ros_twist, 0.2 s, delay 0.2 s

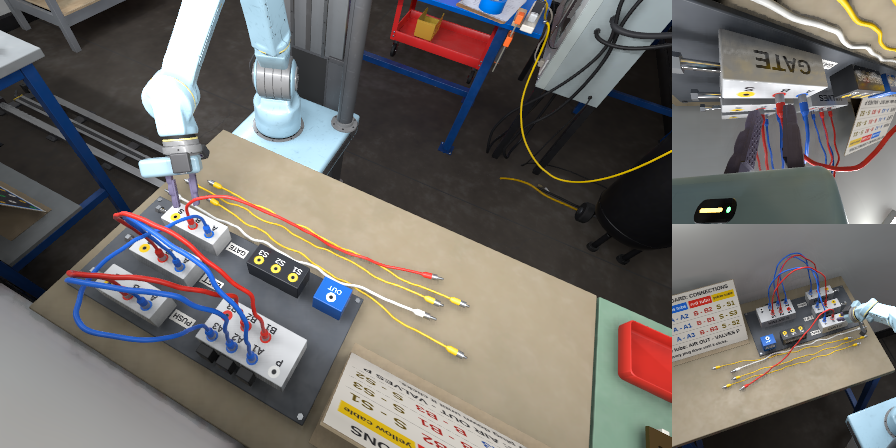R 547 102 95, 50 40 -77, -61 79 2, 25. Camera 833 500 665, -54 -17 -82, -43 90 9

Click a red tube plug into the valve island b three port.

twist: {linear: {x: -0.060, y: 0.003, z: 0.035}, angular: {x: 0.15, y: 0.47, z: -0.44}}
gripper: {position: 0.025}
